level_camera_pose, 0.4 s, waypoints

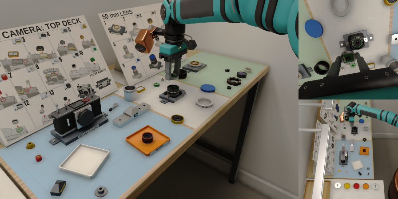R 85 352 810, 0 100 0, -65 0 -76, 45. Camera 419, 0 49 87, 100 1 0
R521588453500600500435500424045

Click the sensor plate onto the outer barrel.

R521589441500600500435500424035
